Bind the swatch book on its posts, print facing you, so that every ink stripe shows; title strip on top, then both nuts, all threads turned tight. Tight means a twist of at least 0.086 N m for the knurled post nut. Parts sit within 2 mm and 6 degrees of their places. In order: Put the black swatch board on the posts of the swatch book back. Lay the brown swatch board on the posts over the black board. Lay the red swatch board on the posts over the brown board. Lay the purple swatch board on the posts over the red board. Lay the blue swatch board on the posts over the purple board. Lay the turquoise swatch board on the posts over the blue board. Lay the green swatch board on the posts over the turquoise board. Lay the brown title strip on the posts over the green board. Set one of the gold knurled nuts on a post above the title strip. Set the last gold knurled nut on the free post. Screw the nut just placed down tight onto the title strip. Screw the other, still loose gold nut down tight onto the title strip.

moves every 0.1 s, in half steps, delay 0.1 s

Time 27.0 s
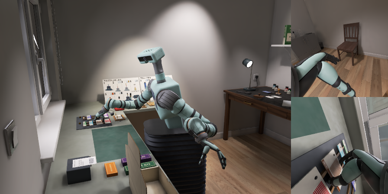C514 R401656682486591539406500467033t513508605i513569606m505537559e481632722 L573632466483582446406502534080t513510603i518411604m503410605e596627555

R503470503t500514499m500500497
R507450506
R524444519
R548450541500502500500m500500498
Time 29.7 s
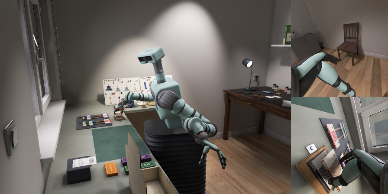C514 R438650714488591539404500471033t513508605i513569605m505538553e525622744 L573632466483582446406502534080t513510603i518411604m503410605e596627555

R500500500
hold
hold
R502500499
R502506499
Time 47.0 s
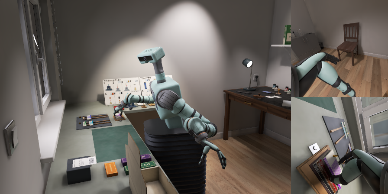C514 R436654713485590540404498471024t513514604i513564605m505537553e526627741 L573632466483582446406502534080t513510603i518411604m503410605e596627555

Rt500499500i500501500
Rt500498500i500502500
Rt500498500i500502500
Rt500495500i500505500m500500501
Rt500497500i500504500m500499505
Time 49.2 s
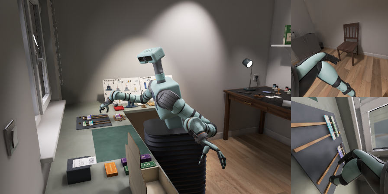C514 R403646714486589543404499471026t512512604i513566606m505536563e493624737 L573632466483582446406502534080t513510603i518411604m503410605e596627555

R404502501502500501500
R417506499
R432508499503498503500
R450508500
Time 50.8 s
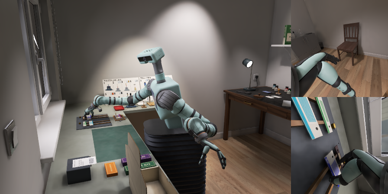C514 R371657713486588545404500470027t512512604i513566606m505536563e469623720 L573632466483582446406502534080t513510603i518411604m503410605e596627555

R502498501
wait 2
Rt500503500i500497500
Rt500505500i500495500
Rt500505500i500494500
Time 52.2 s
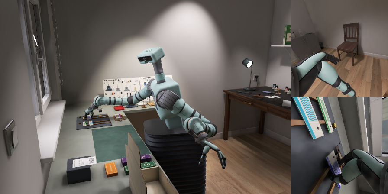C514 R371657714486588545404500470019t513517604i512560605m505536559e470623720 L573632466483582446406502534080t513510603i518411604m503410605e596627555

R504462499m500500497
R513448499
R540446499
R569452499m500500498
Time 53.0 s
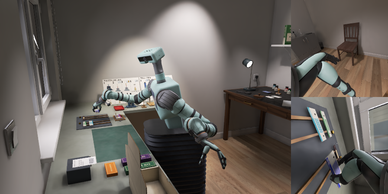C514 R392643713485588545405499470019t512516604i513560605m505536554e482623732 L573632466483582446406502534080t513510603i518411604m503410605e596627555

R598500499
R598498499e573504527
R598498499
R598500499
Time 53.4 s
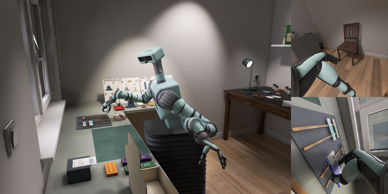C514 R414643713485588545405499470019t512516604i513560605m505537553e499624739 L573631466483582446406502534080t513510603i518411604m503410605e596627555

R590502499
R579504500
R560512501
R539520501
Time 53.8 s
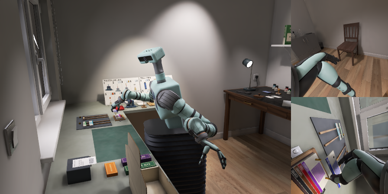C514 R432644713485588545405499470019t512516604i513560605m505537553e516623744 L573632466483582446406502534080t513510603i518411604m503410605e596627555

R521520500
R506514500
R500506500
hold
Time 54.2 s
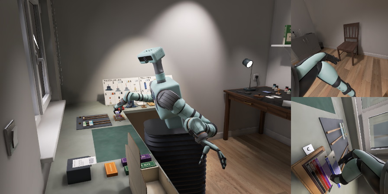C514 R436648713486588545405500470019t512516604i513560605m505537553e522624743 L573632466483582446406502534080t513510603i518411604m503410605e596627555

hold
R500502500500502500500
R498508499
R498506499500502500500
hold
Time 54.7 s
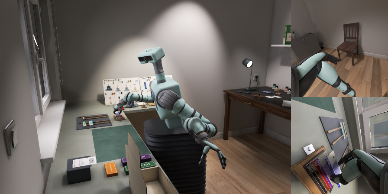C514 R435650713486588545404500471019t512516604i513560605m505537553e522625742 L573632466483582446406502534080t513510603i518411604m503410605e596627555

R500500500
R500502500
hold
hold
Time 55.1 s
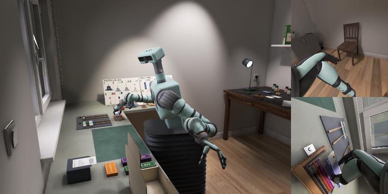C514 R435651713487588545404500472019t512516604i513560605m505537553e522625742 L573632466483582446406502534080t513510603i518411604m503410605e596627555

hold
R502504499
R502510499
R500512500
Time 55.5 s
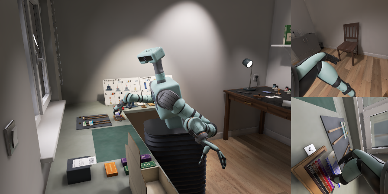C514 R435651713487588545404500472019t512516604i513560605m505537553e522626742 L573632466483582446406502534080t513510603i518411604m503410605e596627555

R500508500t502511498i501491498
Rt500504500i500497500
Rt500499500i500501500
Rt500499500i500501500
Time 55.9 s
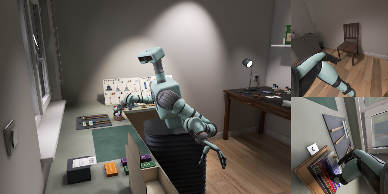C514 R435653713487588545404500472020t513516604i513560605m505537553e523627741 L573632466483582446406502534080t513510603i518411604m503410605e596627555

Rt500498500i500501500
Rt500498500i500502500
Rt500496500i500504500
Ri500504500
Rt500498500i500503500m500499504
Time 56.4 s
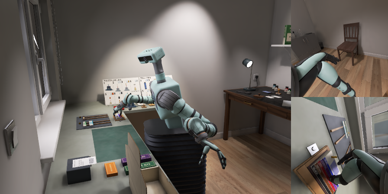C514 R435653713487588545404500472025t513513604i513564605m505537553e523627741 L573632466483582446406502534080t513510603i518411604m503410605e596627555

Rm500500505
Ri500501500m500500505
Rm500500505
Rm500500505
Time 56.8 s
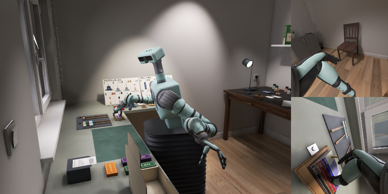C514 R435653713487588545404500472028t512511604i513566605m505537558e523627741 L573632466483582446406502534080t513510603i518411604m503410605e596627555

hold
Rm500500502
hold
hold
R502482499
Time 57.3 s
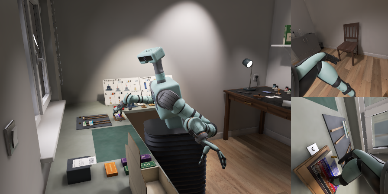C514 R435653713487588545404500472028t512511604i513567605m505537562e523626741 L573632466483582446406502534080t513510603i518411604m503410605e596627555

R499466498t500503500i500497500
R481462486
R460464472498500499500t501508499i501493499m500500498
R442478456t500501500i500499500m500499500
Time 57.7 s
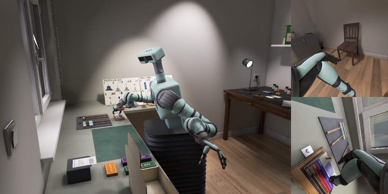C514 R434648712486588545404500472025t513513605i513565605m505537562e518625742 L574632467483582446406502534080t513510603i518411604m503410605e596627555

R428492446t500505499i500495499m500500499
R423496442498498499500t499499500i499502500m500500501
R421498442t500499500e412522445
R423498442
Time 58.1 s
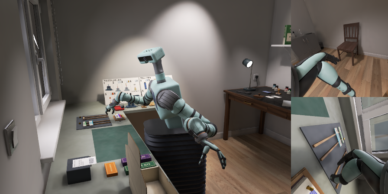C514 R418646701488589544404501472019t513517604i513561605m505536561e498629735 L573632466483582446406502534080t513510603i518411604m503410605e596627555

R425498443
R425500443498498501500
R427502443
R437506451498498501500
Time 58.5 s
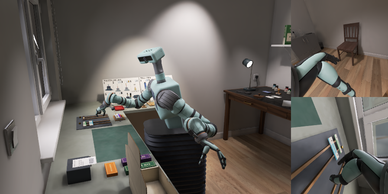C514 R401646688488589543404501471022t513515604i513563605m505537562e480631722 L573632466483582446406502534080t513510603i518411604m503410605e596627555

R449510460
R462510472
R476506483
R488504490
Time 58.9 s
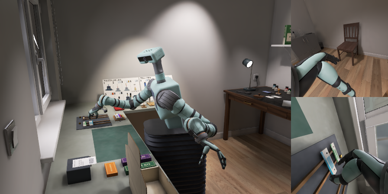C514 R388649678488590543404501471022t513515604i513563605m505537562e469630711 L573632466483582446406502534080t513510603i518411604m503410605e596627555

R499500498498500501500
R502498501
hold
R502500501
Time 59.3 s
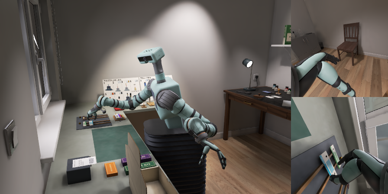C514 R387649677487590542404500471022t513515604i513563605m505537562e469630711 L573632466483582446406502534080t513510603i518411604m503410605e596627555

R496508499
R492518498
R492526498
R494528498
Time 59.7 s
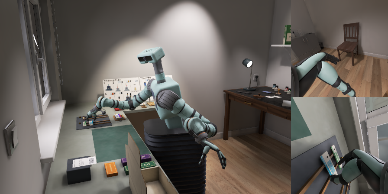C514 R386652677487590542404500471022t513515604i513563605m505537562e469630711 L573632466483582446406502534080t513510603i518411604m503410605e596627555

R498518499
R502508501
hold
R501498502
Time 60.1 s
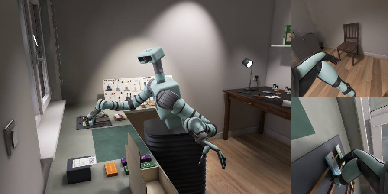C514 R385657677487590542404500471022t513515604i513563605m505537562e470631710 L573632466483582446406502534080t513510603i518411604m503410605e596627555

hold
R502498501
Rt500503500i500498500
Rt500505500i500496500
hold
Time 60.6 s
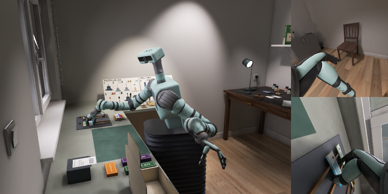C514 R385657677487590542404500471021t513516604i513563605m505537562e470631710 L573632466483582446406502534080t513510603i518411604m503410605e596627555

Rt500504500i500496500
Rt500503500i500496500
Rt500501500i500498500
Rt500506499i501494499m500500499
Rt501511497i502489497m500500497
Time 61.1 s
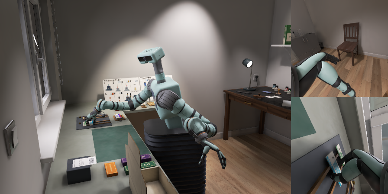C514 R385657677487590542404500471016t513520604i513559605m505537562e470631710 L573632466483582446406502534080t513510603i518411604m503410605e596627555

R502496501t501512497i502488497
R502488501t501513497i501487497m500500497
R502478501m500500497
R505460504
